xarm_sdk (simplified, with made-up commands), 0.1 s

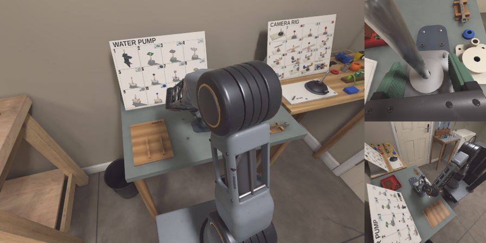R 476 -103 103, 13 -85 -50, -99 -15 0, 72. Base. Head -14 49. Camera 16 147 590, 64 -16 -75, -25 -97 0
arm.set_servo_cartesian([475.7, -102.6, 103.0, 179.5, -59.7, -80.7])
arm.set_gripper_position(648)
base.move(0.0, 0.0, 0.0)
head.move(-14.3, 48.6)

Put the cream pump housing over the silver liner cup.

arm.set_servo_cartesian([473.0, -92.7, 110.9, 179.6, -59.7, -80.7])
